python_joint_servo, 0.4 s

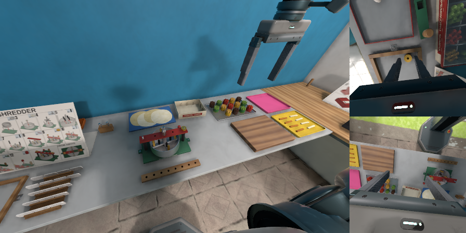R joints -6 129 23 108 -49 90 -152, 442 -426 419, 0 0 -100, 0 100 0, 128. L joints 88 75 -105 53 -80 76 67, 501 804 32, 0 0 -100, 100 0 0, 46. Torso joints 703. Base. Camera 134 -22 599, 72 -21 -66, -28 -96 0
right.servo_j([-0.106, 2.255, 0.398, 1.881, -0.850, 1.570, -2.652])
right.gripper.move(0.128)
left.servo_j([1.537, 1.313, -1.836, 0.928, -1.392, 1.327, 1.168])
left.gripper.move(0.046)
torso.move(0.703)
base.move(0.000, 0.000, 0.000)

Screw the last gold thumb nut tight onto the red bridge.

left.servo_j([1.491, 1.302, -1.837, 0.912, -1.368, 1.284, 1.157])
